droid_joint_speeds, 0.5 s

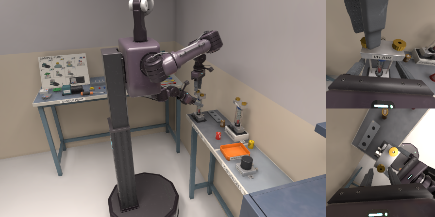R joints 110 -1 -108 89 -71 20 52, 435 70 211, 0 0 -100, -78 -62 0, 42. L joints -6 15 -64 119 72 -36 -14, 426 37 125, 86 -1 -50, -1 -100 0, 90. Torso joints 792. Base. Camera -212 -1219 805, 27 85 -46, 95 -31 -2

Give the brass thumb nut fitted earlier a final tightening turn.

[0.38, 0.23, -0.03, 0.36, 0.08, 0.26, 0.13, 0.62, -0.23, 0.08, -0.26, 0.17, 0.24, 0.30, -0.10, 0.18, 0.000, 0.000, 0.000, 0.000]
